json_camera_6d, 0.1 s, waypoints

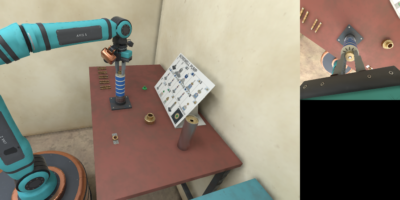R -160 -153 882, -11 81 58, 95 26 -18, 22. Camera 624, 11 -81 -58
{"arm": {"position": [-0.160, -0.153, 0.882], "rotation": [0.298, -0.532, 0.792, 0.948, 0.258, -0.183], "gripper": 0.022}}

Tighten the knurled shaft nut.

{"arm": {"position": [-0.161, -0.154, 0.882], "rotation": [0.532, -0.447, 0.719, 0.840, 0.387, -0.381], "gripper": 0.015}}
